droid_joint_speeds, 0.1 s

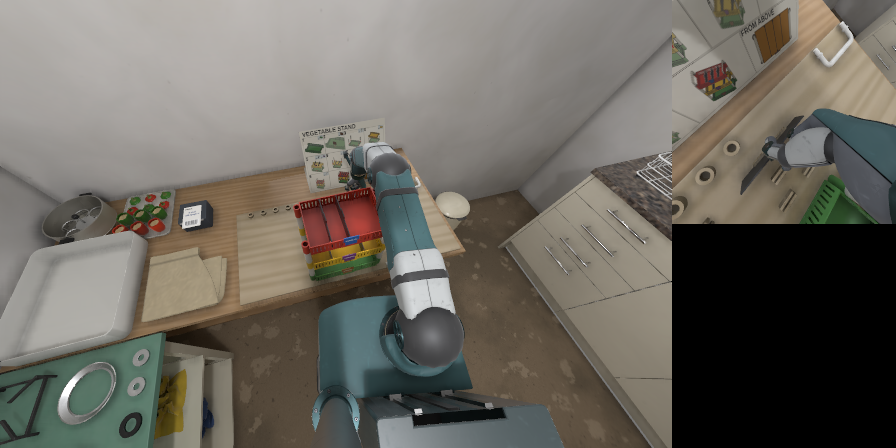R joints -3 75 56 49 82, 698 69 96, -12 59 -80, 16 -78 -60, 0, tips 42 54 113, 20 41 64, 5 41 112. Torso joints 817. Base. Head -4 58. Camera 9 169 935, 53 -3 -84, -6 -100 0

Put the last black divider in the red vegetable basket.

[0.00, 0.19, -0.16, -0.02, 0.00, 1.00, 0.000, 0.000, 0.000, 0.000, 0.000, 0.000, 0.000, 0.000, 0.000, -0.001, 0.000, 0.000, 0.00, 0.00, 0.00]
